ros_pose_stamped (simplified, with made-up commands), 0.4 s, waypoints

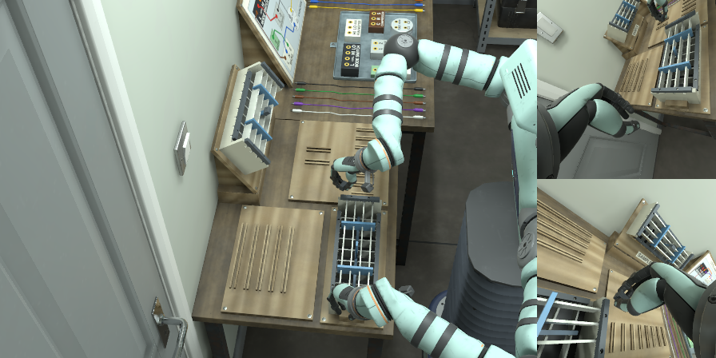R 515 -49 124, 3 -2 -100, 89 -45 4, 8, tips 13 29 104, 18 49 105, 2 49 105. L 480 348 187, 0 0 -100, -77 64 0, 14, tips 13 -26 104, 18 -53 106, 3 -53 106. Base. Camera 462 1104 1523, 13 -63 -76, -99 -14 -6
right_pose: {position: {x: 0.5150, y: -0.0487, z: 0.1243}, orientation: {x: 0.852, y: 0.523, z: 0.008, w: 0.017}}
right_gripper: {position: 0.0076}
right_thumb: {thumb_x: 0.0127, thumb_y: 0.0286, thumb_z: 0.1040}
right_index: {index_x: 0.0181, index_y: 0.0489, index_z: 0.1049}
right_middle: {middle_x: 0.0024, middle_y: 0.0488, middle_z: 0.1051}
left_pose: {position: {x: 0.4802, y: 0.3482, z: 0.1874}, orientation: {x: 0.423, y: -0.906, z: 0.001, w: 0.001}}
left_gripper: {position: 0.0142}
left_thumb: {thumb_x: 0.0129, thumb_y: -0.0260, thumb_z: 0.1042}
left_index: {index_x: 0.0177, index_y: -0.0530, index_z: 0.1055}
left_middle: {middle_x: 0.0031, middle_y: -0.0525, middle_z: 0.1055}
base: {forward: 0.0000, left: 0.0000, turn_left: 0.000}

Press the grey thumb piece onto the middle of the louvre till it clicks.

right_pose: {position: {x: 0.4860, y: 0.0478, z: 0.1237}, orientation: {x: 0.766, y: 0.643, z: 0.011, w: 0.012}}
right_gripper: {position: 0.0000}
right_thumb: {thumb_x: 0.0130, thumb_y: 0.0380, thumb_z: 0.1008}
right_index: {index_x: 0.0181, index_y: 0.0446, index_z: 0.1035}
right_middle: {middle_x: 0.0028, middle_y: 0.0452, middle_z: 0.1035}
left_pose: {position: {x: 0.4802, y: 0.3484, z: 0.1872}, orientation: {x: 0.423, y: -0.906, z: 0.002, w: 0.001}}
left_thumb: {thumb_x: 0.0131, thumb_y: -0.0261, thumb_z: 0.1042}
left_index: {index_x: 0.0180, index_y: -0.0535, index_z: 0.1051}
